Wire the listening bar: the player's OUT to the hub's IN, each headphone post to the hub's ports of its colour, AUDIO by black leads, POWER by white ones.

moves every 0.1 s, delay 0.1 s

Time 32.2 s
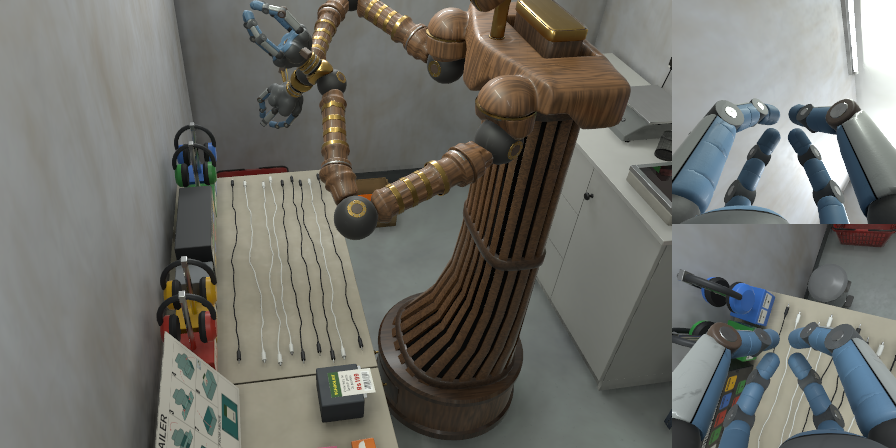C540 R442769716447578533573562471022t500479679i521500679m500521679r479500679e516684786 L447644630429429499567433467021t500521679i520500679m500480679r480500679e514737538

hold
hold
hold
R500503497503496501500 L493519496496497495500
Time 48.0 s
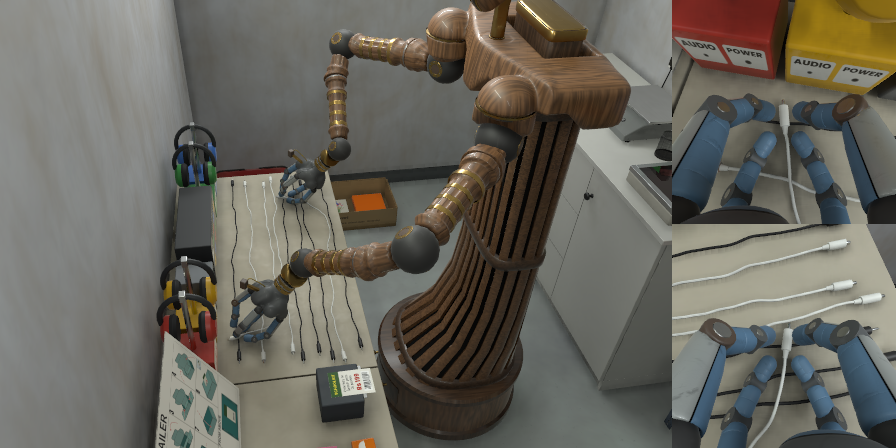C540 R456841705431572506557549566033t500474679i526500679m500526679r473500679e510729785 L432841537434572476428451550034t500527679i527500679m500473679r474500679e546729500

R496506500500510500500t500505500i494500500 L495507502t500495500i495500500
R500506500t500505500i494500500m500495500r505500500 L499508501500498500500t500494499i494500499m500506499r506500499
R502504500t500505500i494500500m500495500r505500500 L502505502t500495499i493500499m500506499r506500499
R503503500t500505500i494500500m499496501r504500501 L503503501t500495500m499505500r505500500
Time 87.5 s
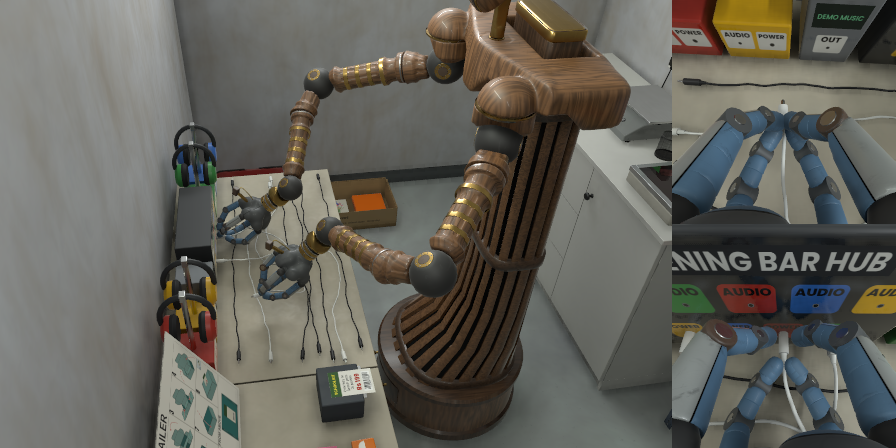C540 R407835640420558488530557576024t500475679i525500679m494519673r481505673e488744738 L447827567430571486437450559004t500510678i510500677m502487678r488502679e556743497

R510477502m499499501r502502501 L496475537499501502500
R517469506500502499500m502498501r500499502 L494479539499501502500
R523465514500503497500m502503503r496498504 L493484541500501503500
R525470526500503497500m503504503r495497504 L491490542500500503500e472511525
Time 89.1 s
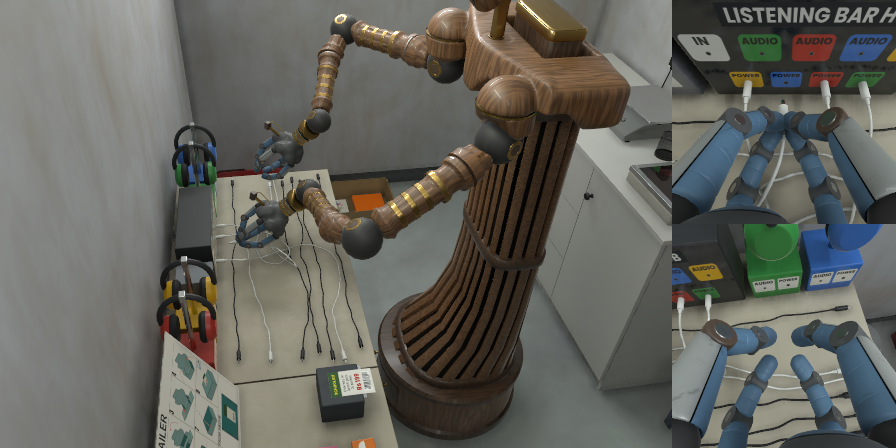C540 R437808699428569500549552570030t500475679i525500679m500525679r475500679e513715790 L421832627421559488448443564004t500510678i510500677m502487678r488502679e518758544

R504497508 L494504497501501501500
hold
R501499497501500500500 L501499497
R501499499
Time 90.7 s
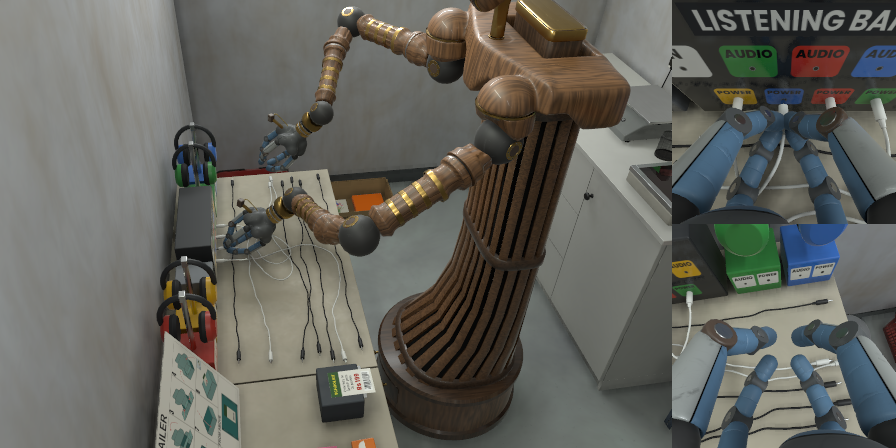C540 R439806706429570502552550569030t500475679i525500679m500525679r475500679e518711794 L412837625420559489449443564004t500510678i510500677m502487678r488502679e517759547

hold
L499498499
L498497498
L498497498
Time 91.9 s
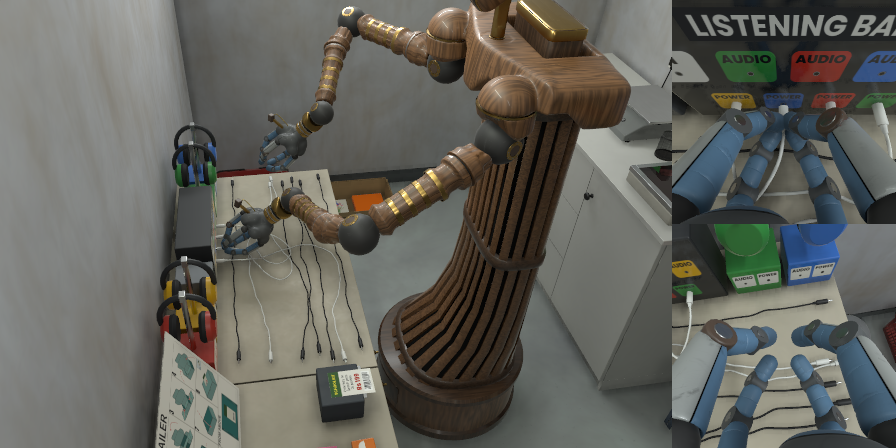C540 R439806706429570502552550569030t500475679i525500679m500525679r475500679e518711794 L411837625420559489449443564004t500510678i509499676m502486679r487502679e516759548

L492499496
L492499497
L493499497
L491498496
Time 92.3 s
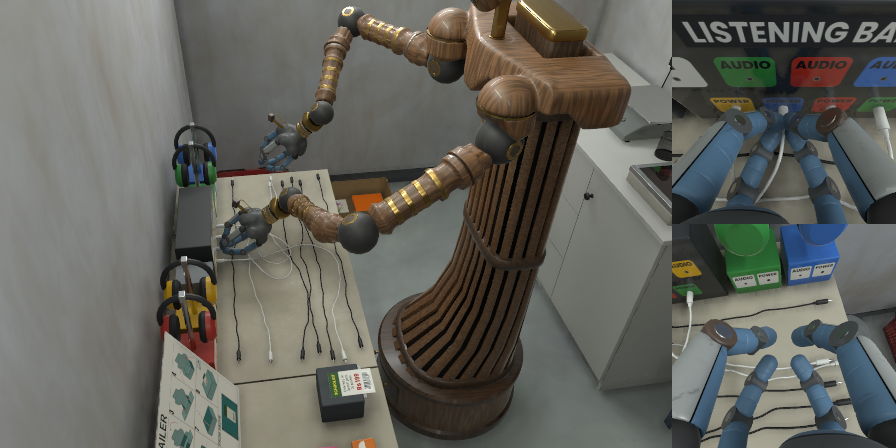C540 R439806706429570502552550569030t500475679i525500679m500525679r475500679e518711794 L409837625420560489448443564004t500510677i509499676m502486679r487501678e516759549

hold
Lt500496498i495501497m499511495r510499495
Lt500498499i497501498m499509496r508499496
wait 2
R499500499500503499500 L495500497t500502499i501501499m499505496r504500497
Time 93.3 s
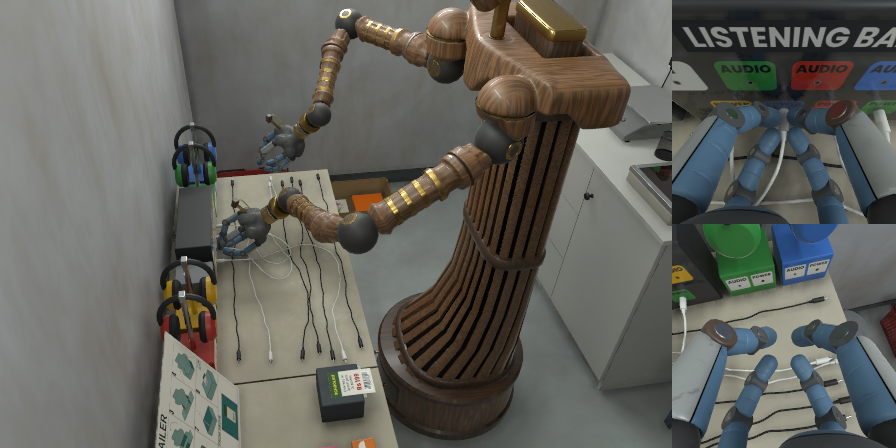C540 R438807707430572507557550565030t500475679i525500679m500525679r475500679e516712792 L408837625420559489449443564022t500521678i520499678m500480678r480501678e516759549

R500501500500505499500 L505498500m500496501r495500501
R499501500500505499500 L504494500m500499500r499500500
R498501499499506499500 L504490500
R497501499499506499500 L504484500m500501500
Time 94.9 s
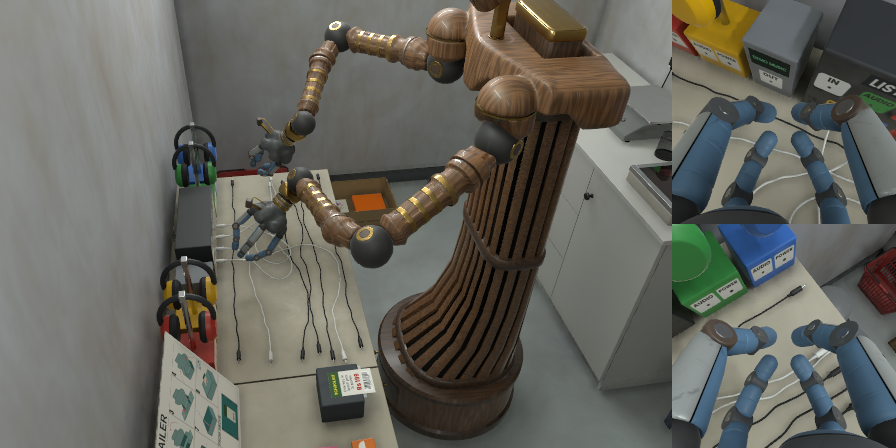C540 R432812709442576528579546540030t500475679i525500679m500525679r475500679e506720781 L430816593439569461421445528031t500525679i525500679m500475679r474500679e524755531

R498501500500506499500 L516497457502483496500
R498502501500506499500 L516497457503483496500
R498502500499506499500 L516497457503482496500
R498501500499506499500 L516497457502482496500
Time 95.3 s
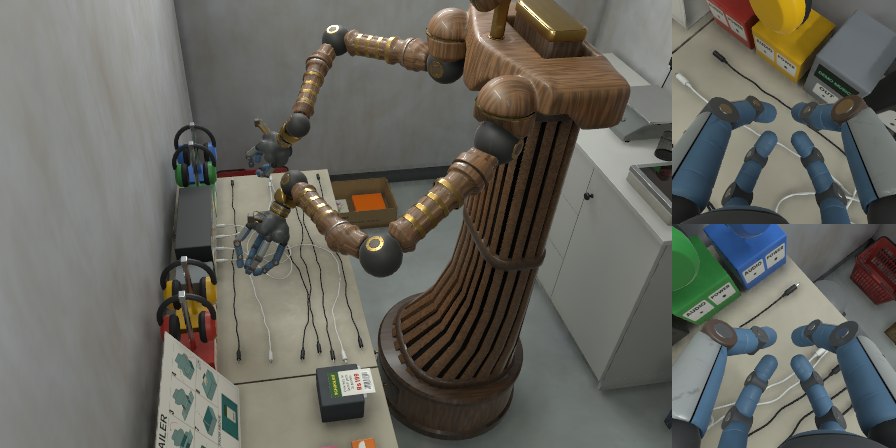C540 R431813709446578532583545532030t500475679i525500679m500525679r475500679e504722778 L437815574454574450414450505031t500525679i525500679m500475679r474500679e529757525

R498501500500505499500 L515497457502482496500
R497501500500505499500 L515498457502483496500
R497501500500505500500 L514497460502484497500
R499500500500504500500 L509498475502490498500
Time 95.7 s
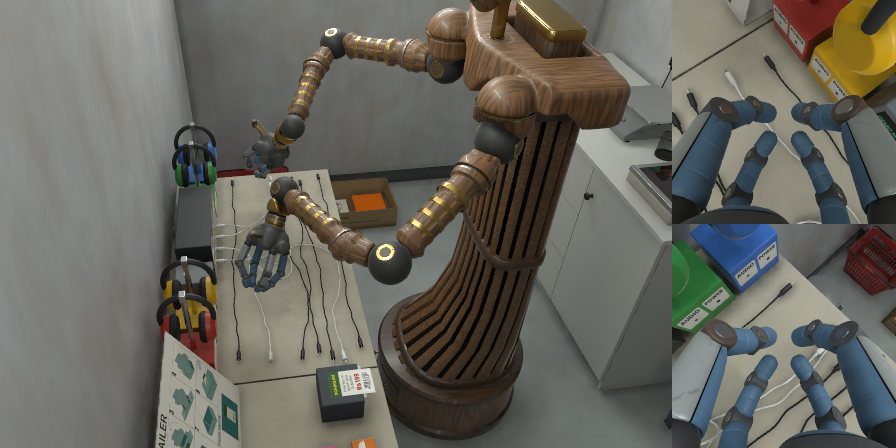C540 R429814709450579536586544524030t500475679i525500679m500525679r475500679e502724776 L443814555472578444413455480031t500525679i525500679m500475679r474500679e535758520

L504499492
hold
L501499501499500500500
R499501502500501500500 L500500499499499500500
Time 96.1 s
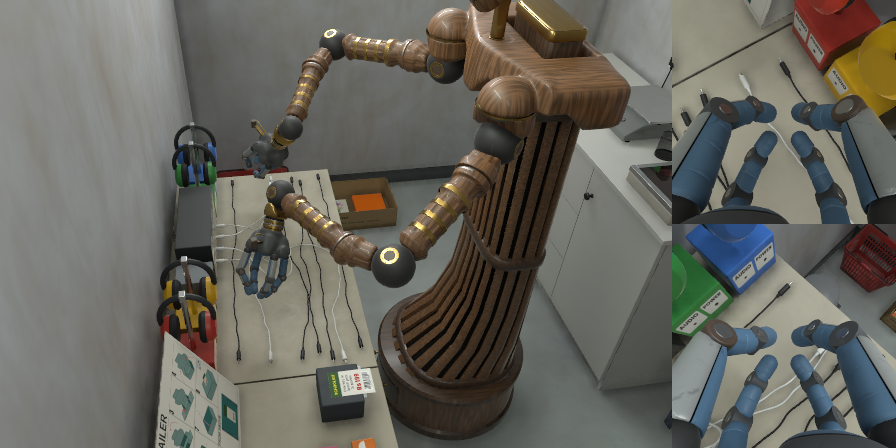C540 R429814709451579537587544522030t500475679i525500679m500525679r475500679e501725775 L445814551477579443414456475031t500525679i525500679m500475679r474500679e537758518

R488508509498507500500 L495507486501493501500
R477515517496514499500 L490515473504488501500
R471518521496518499500 L487519468505486501500
R470518521496518500500 L487519468504485502500
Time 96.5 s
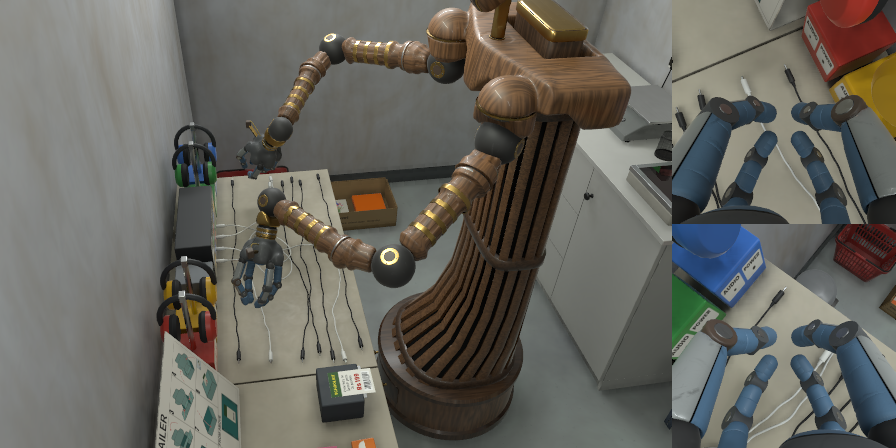C540 R424818714456580540589544511030t500475679i525500679m500525679r475500679e501728773 L443818545482580443417457465031t500525679i525500679m500475679r474500679e537760519

R471519521495518500500 L488519468504485503500
R473520521495518500500 L489520469504486503500
R473520521496518500500 L489520470504486502500
R474522520496517500500 L489522471503486502500
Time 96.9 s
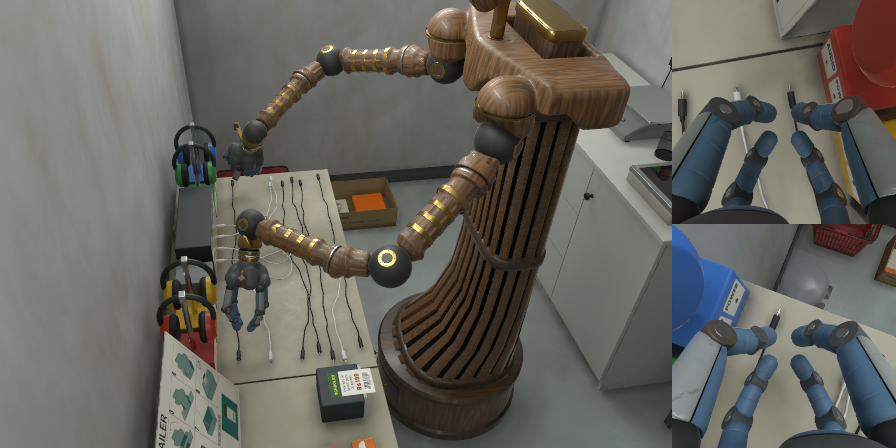C540 R410828724471584545589542480030t500475679i525500679m500525679r475500679e499737767 L436828530494584446430458442031t500525679i525500679m500475679r474500679e535763522

R477526517497514500500 L490526474503489502500
R482529514498510501500 L492528478502493502500
R490524507499505501500 L495525485501496501500
R496518501 L497521493
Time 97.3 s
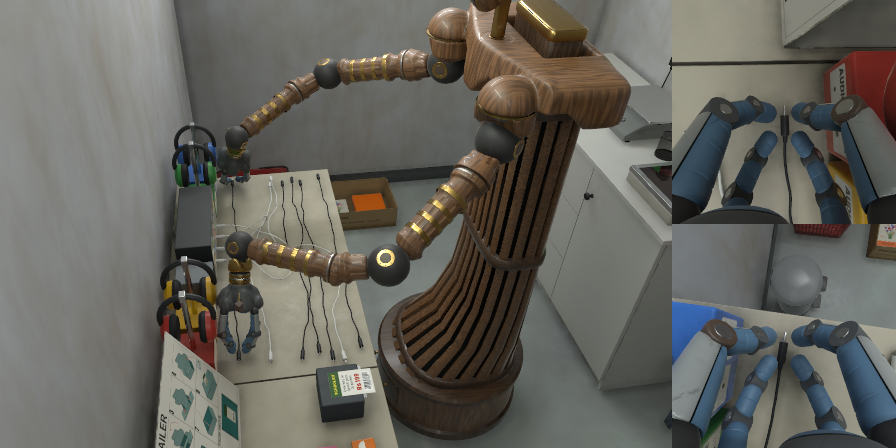C540 R402839732480586546583540462030t500475679i525500679m500525679r475500679e496745758 L433838521497586449439458433031t500525679i525500679m500475679r474500679e534766526

R501509500501499499500 L500510501500498497500
R505502501501499497500 L504501502500499496500
R506500500501500496500 L506499502501500495500
R505500500502500496500m500503501r499501501 L505499502501500495500
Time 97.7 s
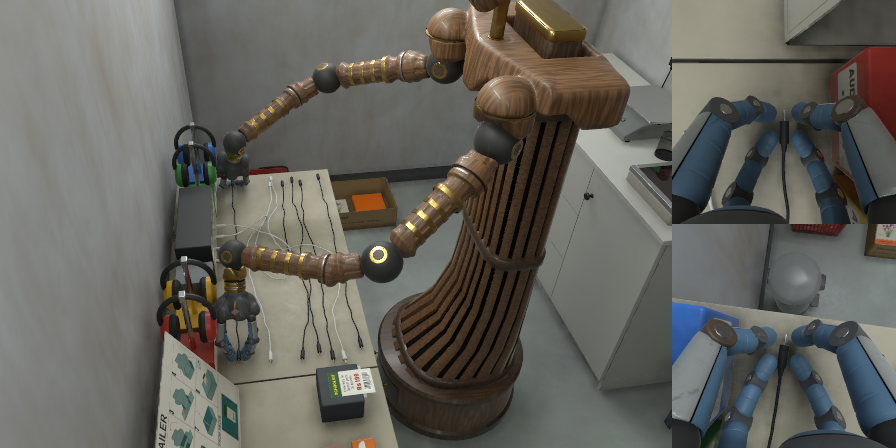C540 R401844732483587547584538461028t500475679i525500679m500523678r476499678e495748755 L432844519504586449439462430029t500525679i525500679m500477678r475500678e531766530

R503500499501499497500m500504501 L503499500m500497501
hold
Rm499504502r498502501 Lr500499501
Rm499504502r497502501
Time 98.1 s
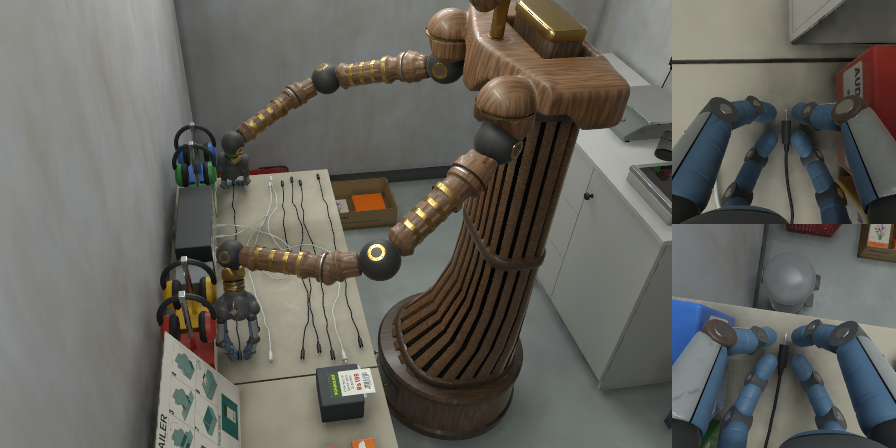C540 R402844732486587548585535461029t500475679i525500679m501524678r477499678e495748753 L433843519507586450438464430030t500525679i525500679m500476678r475500678e530765531

Rt500502500i498500500m499501501r501502501 Lt500497500i498500500m500501501r502499501
R501501500t500505500i496500500m500497501r503501501 L499500500t500495500i495500500m500504500r505500500
R500502499i495500500r504501501 L498501500m500505500r505500500
R500503499t500505500i495500500m500496501r504501500 L499503500t500495500i495500500m500505500r506500500
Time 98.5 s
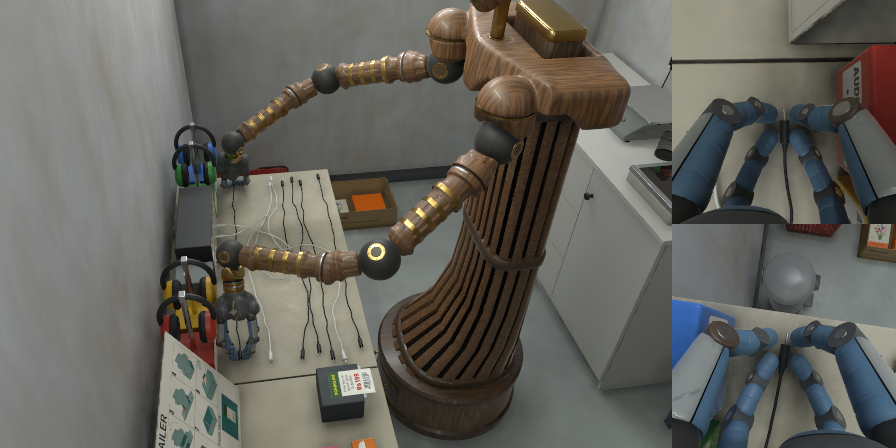C540 R402844732486587548585535461026t500477679i523500679m500523678r478499679e495748753 L433843519507586450438464430026t500523679i523500679m500477679r477500679e529765532

R501505499t500505500i495500500m499496500r504501500 L500504501t500495500i495500500m500505500r505500500
R501505499t500502500i498500500m498501500r501501500 L501504501t500499499i499500499m499501499r501499499
Rt500501499i497500498m498498499r502502499 Lt500499498i497500497m498502498r502498498
R501503500m497499499 Lt500500499i498500498
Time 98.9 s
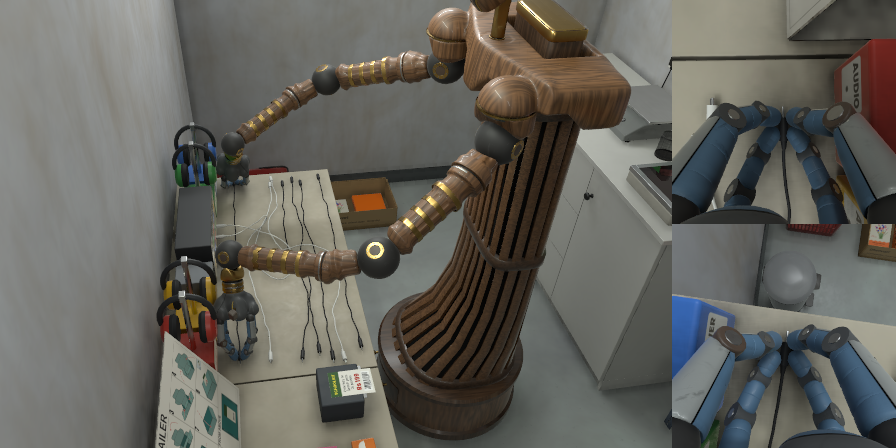C540 R402845731486587548585535461014t500483679i518500679m503517677r484498678e494748752 L432844520507586450438464430015t500517679i518500679m503483678r484502678e529765533

R501501500t500502499i496500498m496497500r503502500 L501501500
R501496500r502503500 L501496500
R502490500500501500500m496498500 L502490500
R506483498500506500500 L504483502500496500500
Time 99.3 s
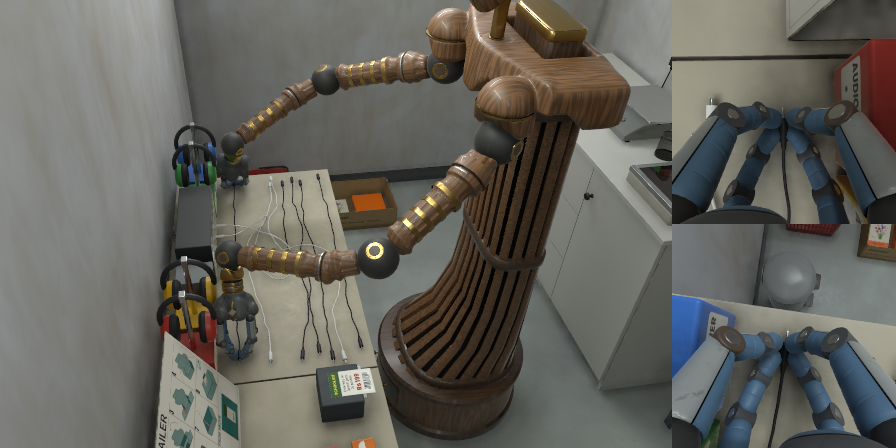C540 R401845731486587548585535462013t500484678i515500677m503517678r484497678e494748752 L432844520507586450438464430015t500517678i516500677m502482677r484502677e529765533

R511478496500512500500 L507479505500492500500
R518481494500514500500e495494492 L510478510500490501500
R524487494501515500500e497496494 L515482513500490501500
R526491494501515500500 L519488514500490500500
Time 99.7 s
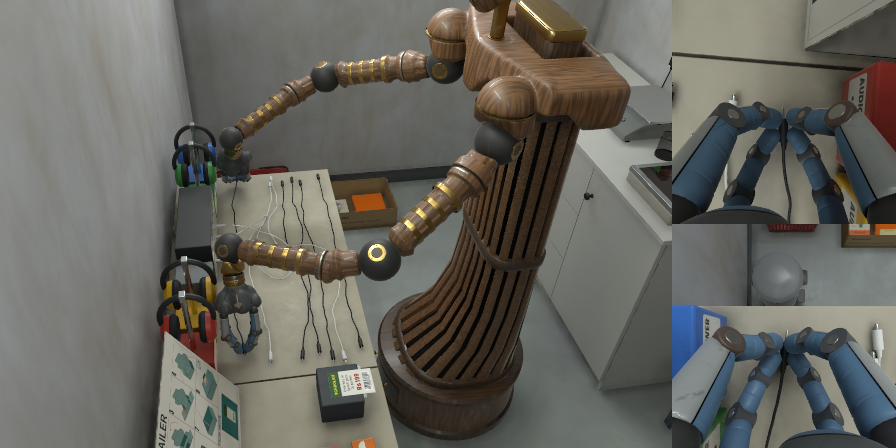C540 R407837729494587549577535448013t500485678i514500676m502517678r484498678e494746753 L436837521511587451447464423016t500517678i516500677m502482677r483502678e530764531

R527493493500515499500t500501500 L521492512500490499500
R527494492500515499500 L522494511500490499500
R527495490500515499500t500499501i502500502m500501502r498500502 L522495511500489499500e501503502
R527496489500515499500t500499500i501500501m500500501r500500501 L521496512500489499500e500502502
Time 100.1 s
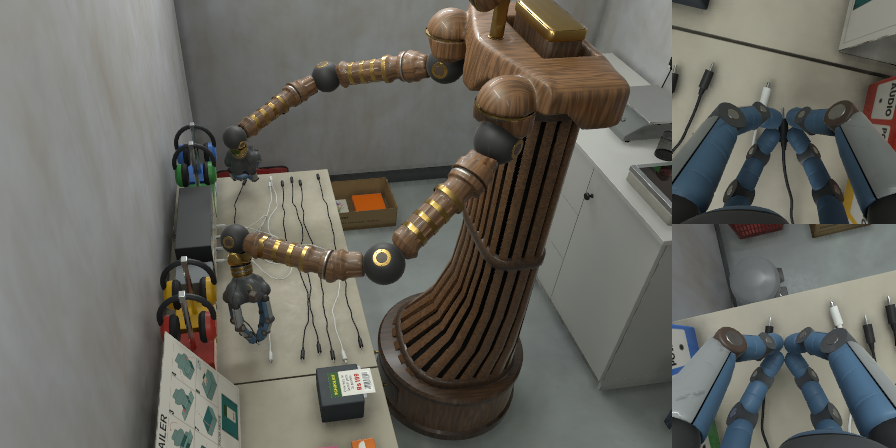C540 R418834727504587550565536433010t500485678i514500676m500515677r486500677e495747755 L444834526517587453457464417016t500517678i516500677m502482677r483502678e532767529

R527497488500515500500t500501499i499500499m500498499r502500499e498501495 L521496513500490499500e500500501
R526498488500515500500t500500501i501500500m500499500r501500500e495491495 L521498514500490499500e500499499
R525498487500514499500t500502500i498500500m500497499r502500499e492485493 L520498515500490500500e498491495
R525500485500514499500i499500500e491485491 L519500516500490500500e496487494
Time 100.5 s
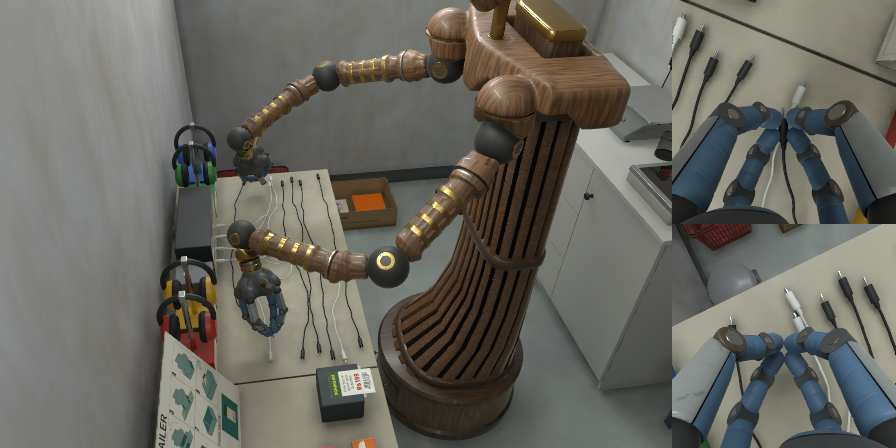C540 R429833721514587548549536420009t500485678i514500677m500514677r487500677e495746755 L453833532525586456470464412016t500517678i516500677m502482677r483502678e535768527

R524501484500515499500t500499500i501500501m500502501r498500501e493490491 L518501515500490499500e495486496
R523502483500515499500t500498501e494492490 L517503516501490499500e494490498
R522503483499515499500e495496491 L516503518501490500500e495493500
R521504482499515500500i501500501m500501501e497500491 L516504519501490500500e495496502
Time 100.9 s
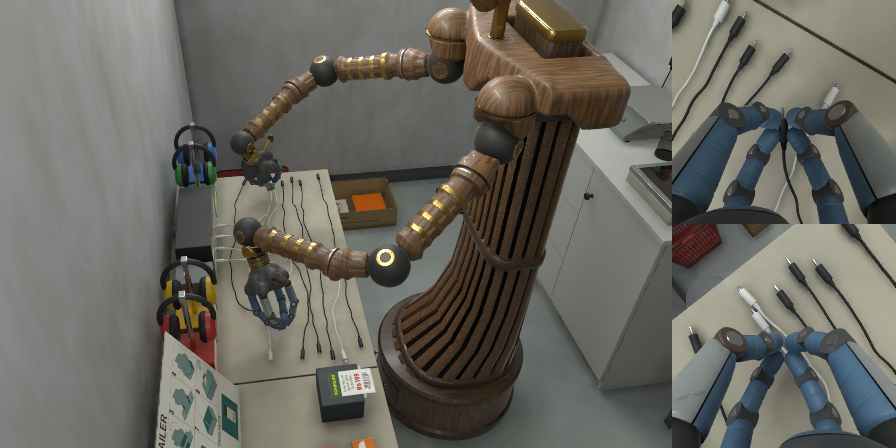C540 R441834713526586543528536411011t500485679i515500678m500515678r485500678e493741754 L462834540531586460485463408016t500517678i516500677m502482677r483502678e535764524

R521506481499515500500e496498490 L515505519501490499500e495497503
R521506481500515499500e497502491 L515506518501490499500e495498504
R520506482500515499500e500509493 L515507517500490500500e496497502
R522508484499515500500e503513498 L516508514500490500500e498496499
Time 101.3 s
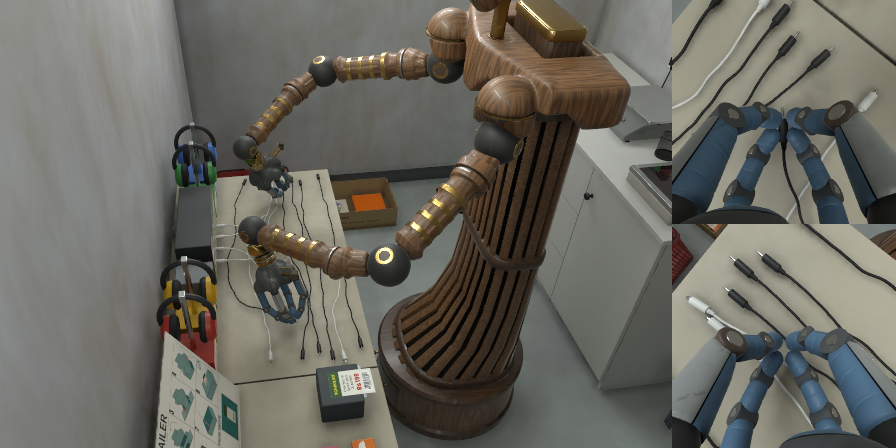C540 R449836705534586537510536407012t500484679i516500679m500516679r485500678e492740752 L468836547537586465497464407016t500517678i516500677m502482677r483502678e535763523

R523509489499515500500 L518509510501490500500e501496496
R524507499500514500500 L520507501501490500500e505494491
R522505508500513500500 L519504492500491500500e507492488
R516505509499509499500 L513503491500494500500e503492492
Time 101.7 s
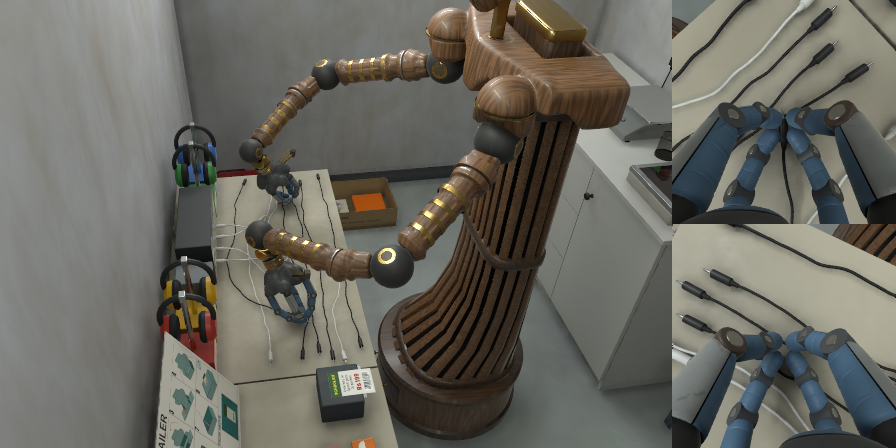C540 R460840701541587528487536408012t500484679i516500679m500516679r485500678e495745755 L477841550541586471513463408016t500517678i516500677m502482677r483502678e536761520

R508505505 L507505495e499494497
R503503501500500500500 Le497496501
hold
hold
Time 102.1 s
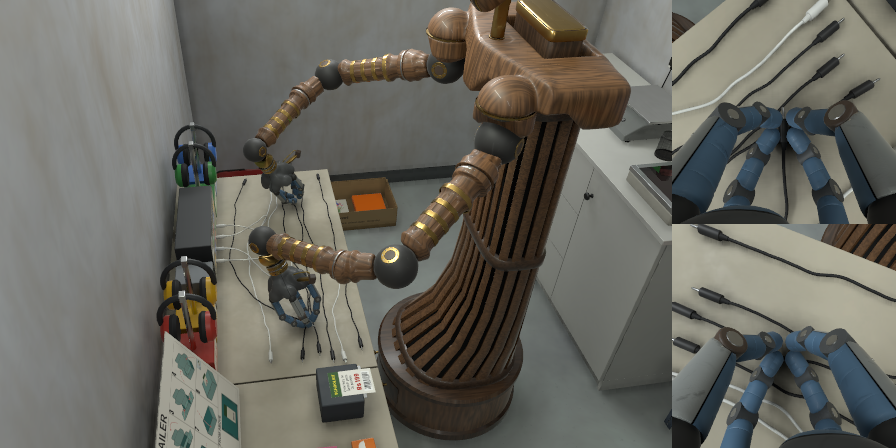C540 R463842702543587525482535408012t500484679i516500679m500516679r485500678e497747760 L479842548542586473516464408016t500517678i516500677m502482677r483502678e538758517

L502499501
R501499501
hold
hold
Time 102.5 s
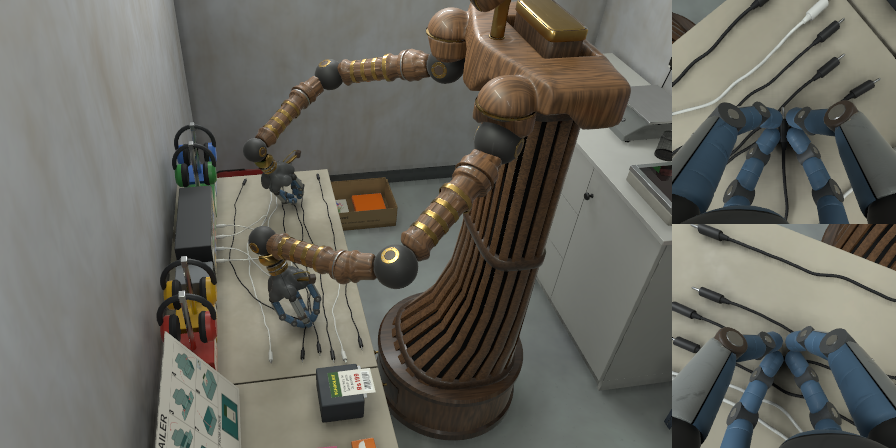C540 R463842702543587525482535408012t500484679i516500679m500516679r485500678e497747760 L479842549543586473516464408016t500517678i516500677m502482677r483501678e538758517

hold
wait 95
R499488498500493500500t500499500i501500500m500501500r498500500 L502500500e496497502
R496477496500485500500t500494500i506500500m500507500r493500500 L502500499t500502500i501500500m498500500r500498499e495493501
R490474496500482500500t500491500i509500500m500509500r490500500 Lt500505501i506500502m498496501r496499501e495491500
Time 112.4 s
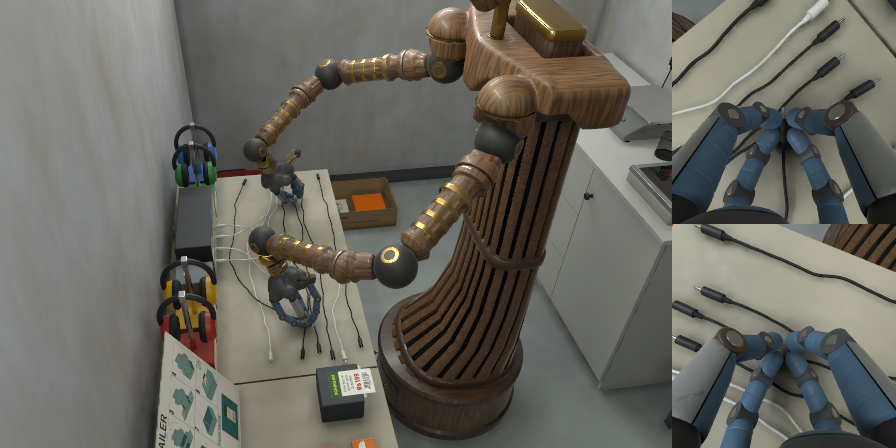C540 R462841702542587527486535408012t500484679i516500679m500516679r485500678e497746759 L479842549543586473516464408016t500517678i516500677m502482677r483501678e538757517

R485478497499483500500e487476485 L502499499t500508501i510500502m498492501r492499501e494491500
R480482500499483500500e486470483 L502497500500500499500t500507501i509500502m499492501r491499501e490490503
R478484501500483501500e488475483 L501494501499500497500e488489506
R477485502500483501500e491484485 L500492501498500496500t500502500e485488509
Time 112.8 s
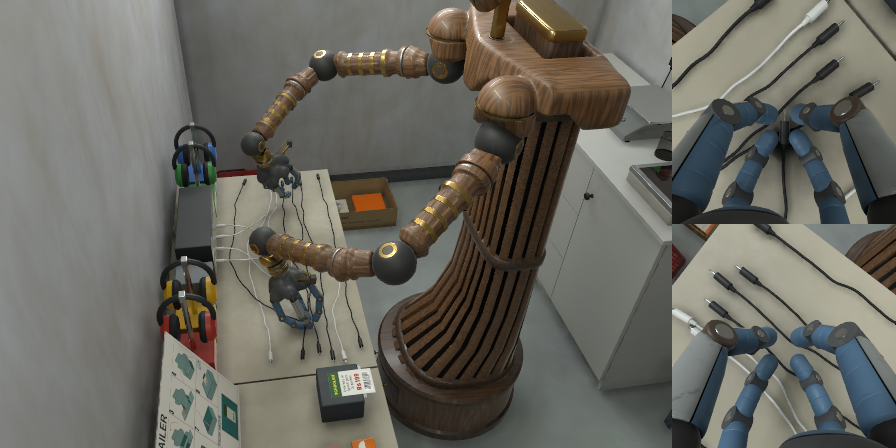C540 R455831701534587536511534407029t500475679i524500679m500524679r476500678e492734755 L480842548543586473515463408029t500525679i524500679m500476678r477500678e536753516

R477486502499482500500e493488486 L498489501497499495500m500499500r499500500e482486512
R476487503499482500500e494488488 L492492505497498494500e473486522
R476488502500483501500 L486497507496496493500e467488532
R476488502500483501500 L487504507495496491500e464493541
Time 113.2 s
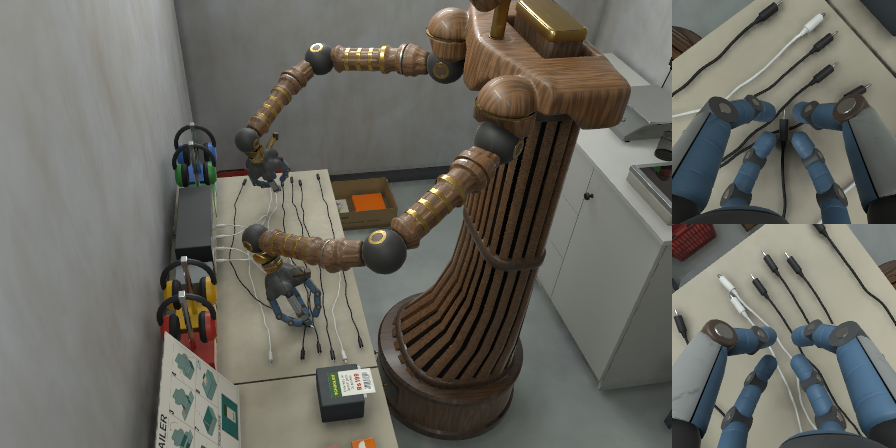C540 R444825703523587543535534413030t500475679i525500679m500525679r475500678e489727750 L478839549550581470514459410034t500526679i526500679m500473679r473500679e529746520

R476488503499483501500 L491507505494496489500e467500546
R476489503499483501500 L496505503496497493500e480502532
R476489503500482501500
R476488502500482501500
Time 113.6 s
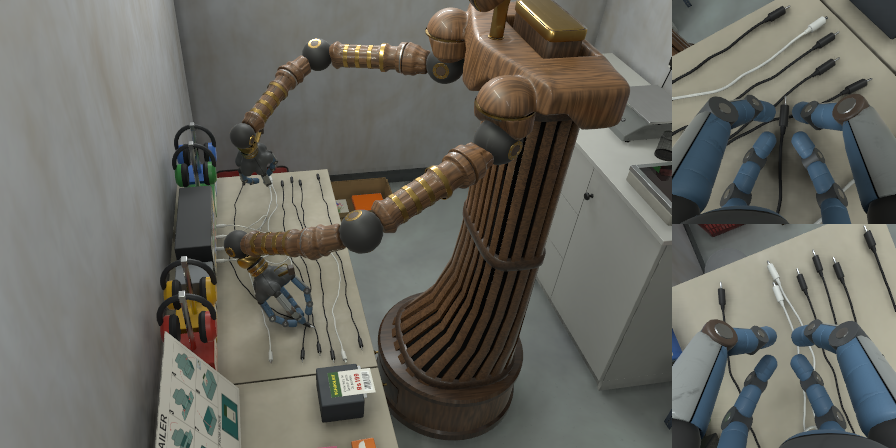C540 R432821704511588546557533424030t500475679i525500679m500525679r475500679e487722748 L474841551562571468513450414034t500526679i526500679m500473679r473500679e517745536

R477488502499483501500
R476488503499483501500
R477490503500484501500
R486494502500490501500
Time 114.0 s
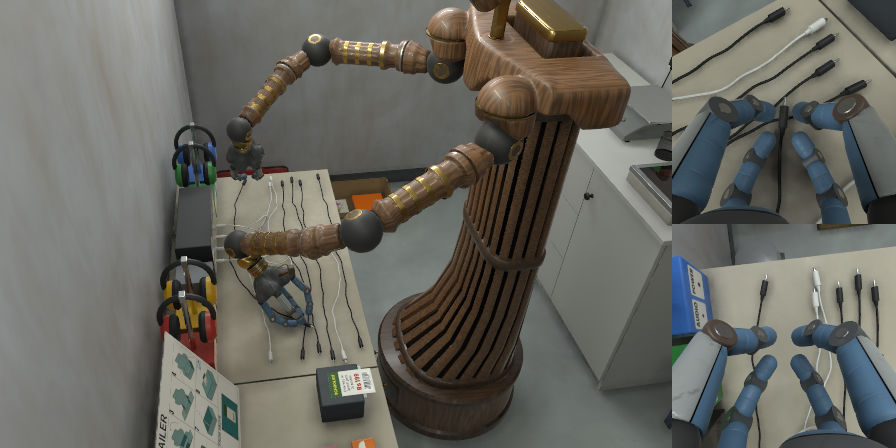C540 R421816705498588547575533442030t500475679i525500679m500525679r475500679e487718747 L474841551562572468513450414034t500526679i526500679m500473679r473500679e517744535

hold
hold
hold
R501499500500500500500
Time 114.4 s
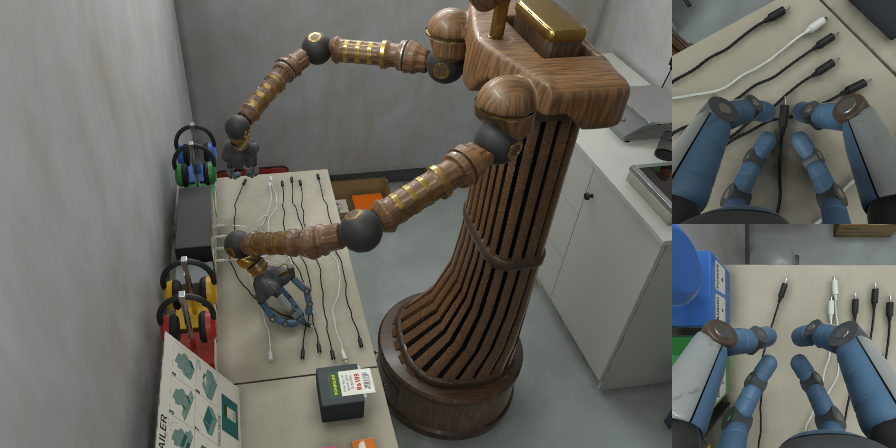C540 R417814706493588547579533449030t500475679i525500679m500525679r475500679e487716748 L474841551562572468513450414034t500526679i526500679m500473679r473500679e517744535

R501500501 L502499500500501500500t500498500i497500499m500502500r502500500
R500506508500502500500e499504497 L505502499500505500500t500496500i494500499m500504500r504500500e497496503
R498512516500503500500e500507499 L509505498500508500500t500496500i495500500m500504500r504500500e496490502
R497514520501504500500 L506505499t500496500i496500500m500505500r505500500e497495504
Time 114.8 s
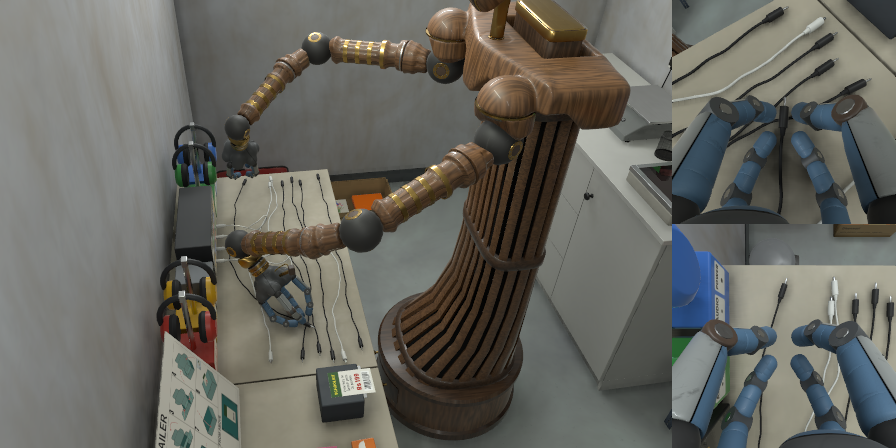C540 R417816707494588547579533448030t500475679i525500679m500525679r475500679e487717748 L475841550561572466510450414031t500525679i524500679m500474679r475500679e517743535

R498514520501504500500 L502505501t500496500i496500500m500505500r505500500e497503507
R498514519500503501500 L500505501t500496500i495500500m500505500r505500500e497505508
R497514519500503501500 L500503501t500496500i495500500m499504500r505500500
R497514519501504500500 L500502501t500495500i495500500m499503501r504499501
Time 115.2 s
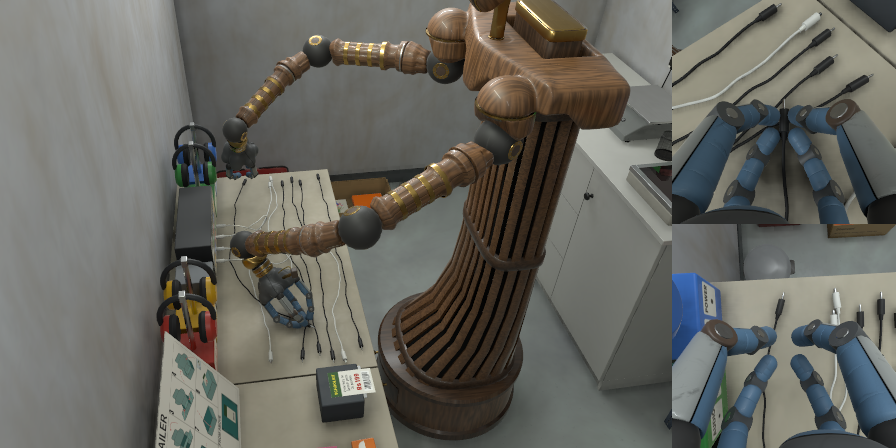C540 R415822716496588548576534444030t500475679i525500679m500525679r475500679e488720750 L476844550559572463506450413019t500520679i519500679m501481678r481501678e516742535

R497515519501504500500 L500503501t500495500i495500500m499503501r504499501
R497515518501504501500 Lt500495500m498499501r499498500
R497515518501503501500 L501502500t500499499i497500498m497501499r502498498
R498516517501503500500 L501501500t500497497i493500495m497506496r506497496
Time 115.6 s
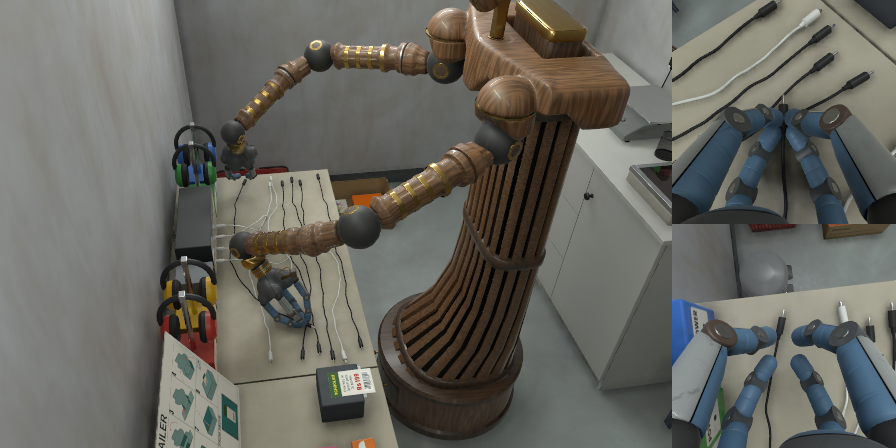C540 R413829724499587549572534440030t500475679i525500679m500525679r475500679e489725751 L475844551559572463506450413009t500514679i514500679m503485678r486503679e516743536

R498517516501503500500 L501499500t500494495i488500492m497511494r511498494
R498518514500503501500e499513493 L501494501t500493495i487500492m498512493r513498493
R499519512 L501487500500502500500t500493496m498512493r513498493
R500516508 L502479501500508500500t500494497
